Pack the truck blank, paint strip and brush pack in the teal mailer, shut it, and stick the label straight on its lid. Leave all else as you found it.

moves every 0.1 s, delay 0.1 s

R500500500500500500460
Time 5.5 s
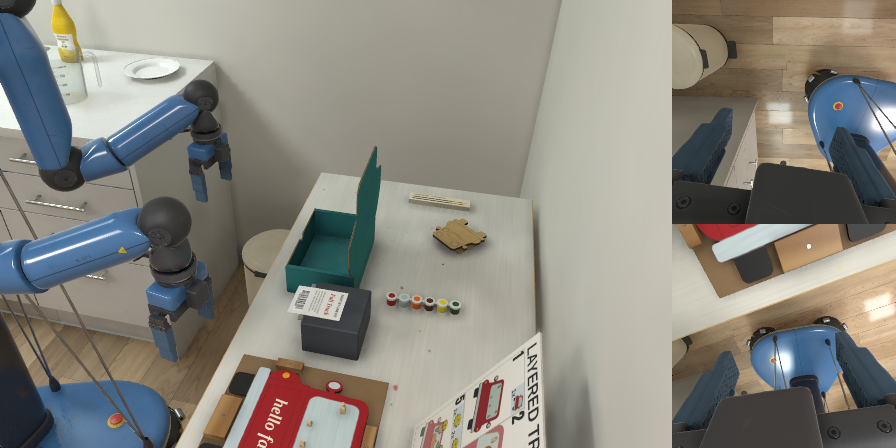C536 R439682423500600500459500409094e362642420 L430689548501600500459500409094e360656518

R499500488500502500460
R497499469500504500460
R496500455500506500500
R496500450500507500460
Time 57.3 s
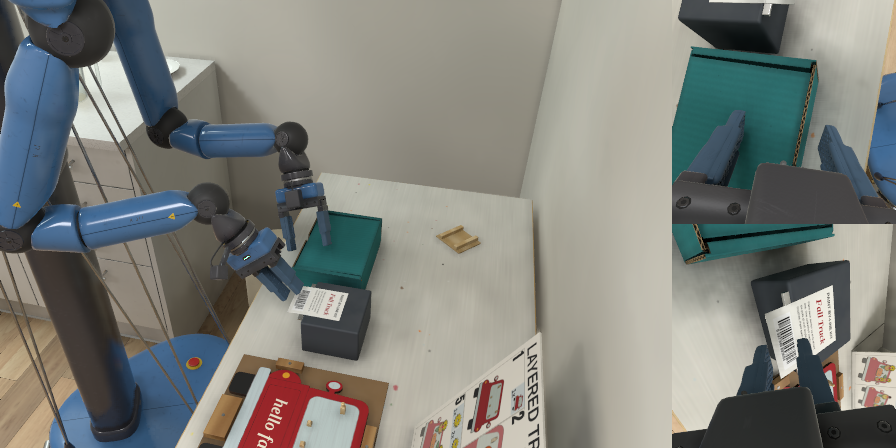C536 R483692458562577484575436481026e368646454 L489690499516582445407532520072e406654561

R510511497 L527475519503501510489
R506502498 L534487525503501511500
R503492500 L537498527502501510466
R501488500 L538502528502501507500
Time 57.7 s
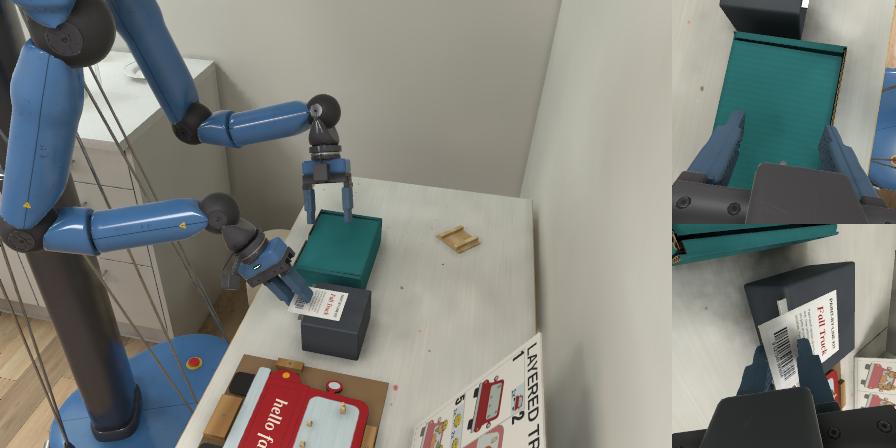C536 R486693457562577484575436481026e370647455 L503684509502585447404516523058e425649559

R500489500500500500474 L537503528502500504460
R500492500 L536504526501500502470
R500496500 L531504522
L519502513
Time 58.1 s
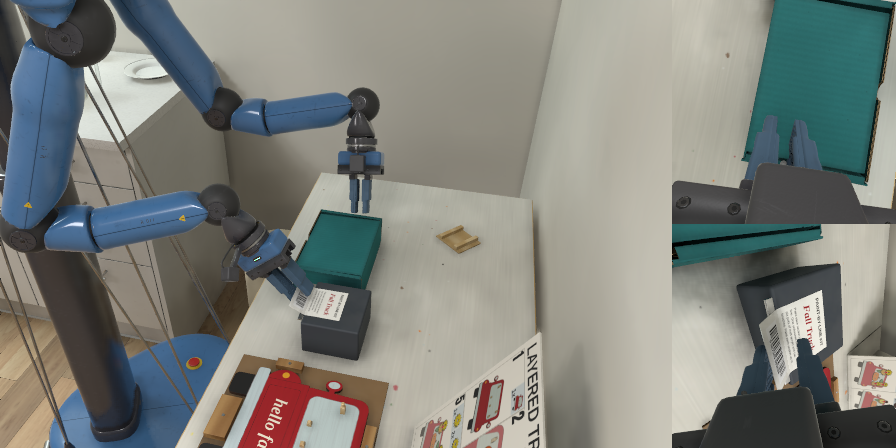C536 R486690457562577484575436481026e371647456 L519685520498586448404512524013e441641561

hold
hold
hold
hold
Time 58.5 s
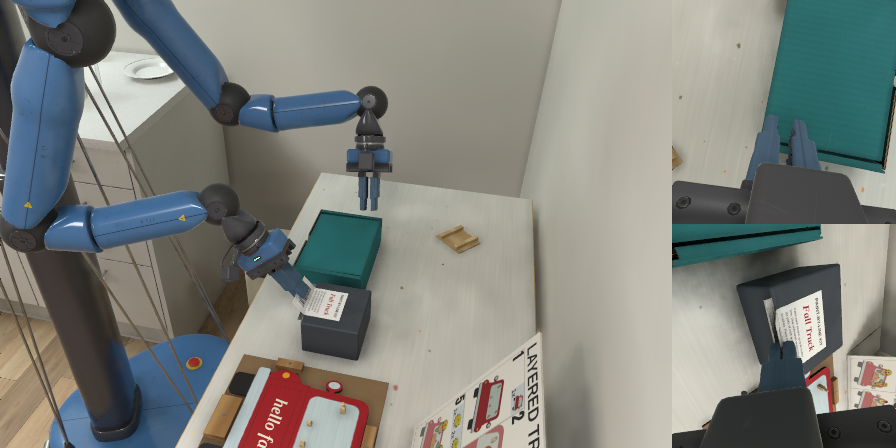C536 R486690457562577484575436481000e371647456 L520685521498586449404512524013e442640561

hold
hold
hold
R503492499
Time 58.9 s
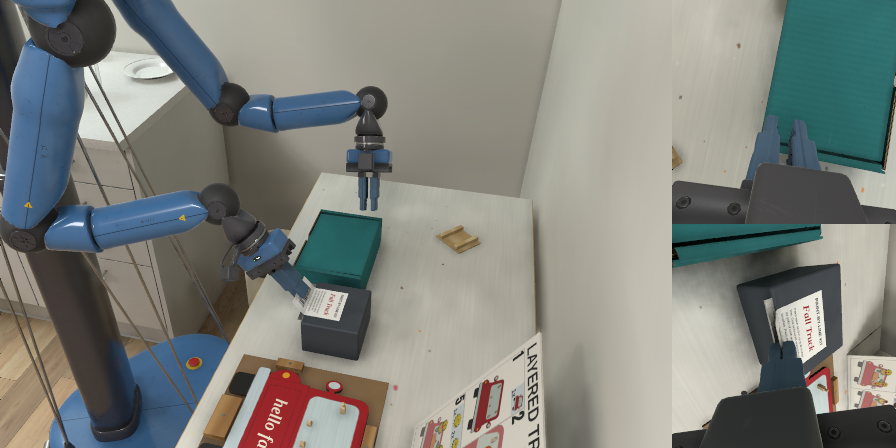C536 R486690457562577484575436481000e371647456 L520686521498586449404512524013e442640561

R507484498
R513475496
R516469498
R517469511
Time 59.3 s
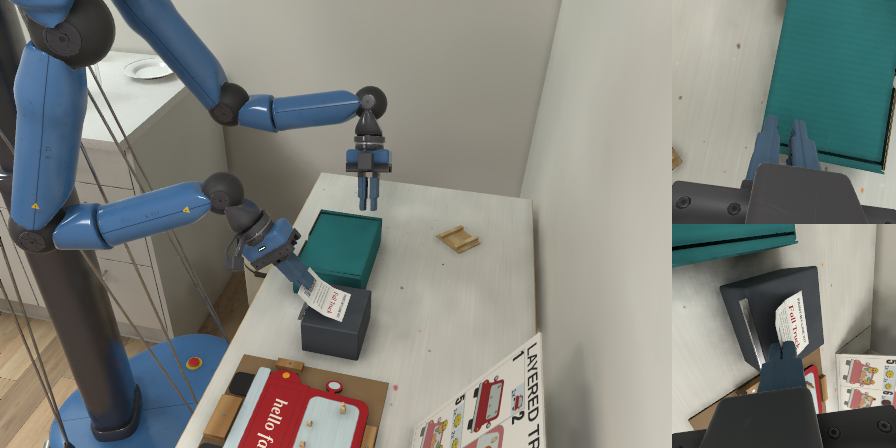C536 R491680456562577484575436481000e376650458 L520685521498586449404512524013e442640561

R517474526500500501500
R514482539500500502500
R511490546501501502500
R510495549501501503500
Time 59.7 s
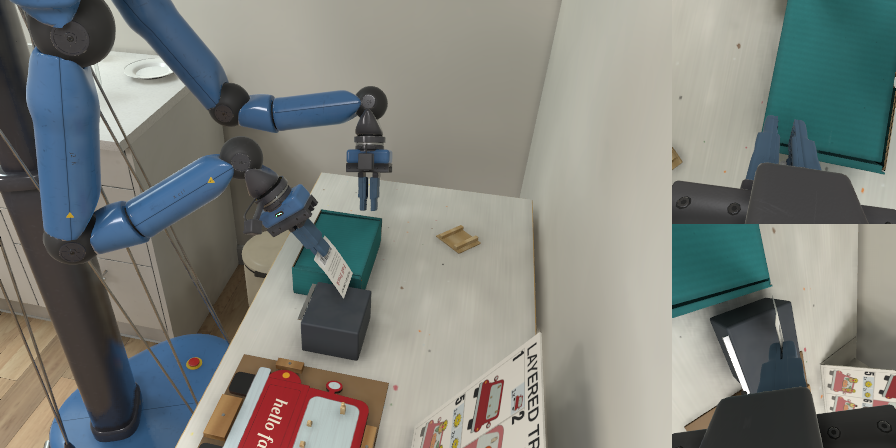C536 R497671472560578484576438480000e392654455 L520686521498586449404512524013e442640561

R510497550501500503500
R509498551501500503500
R508500550
R508505545501500502500
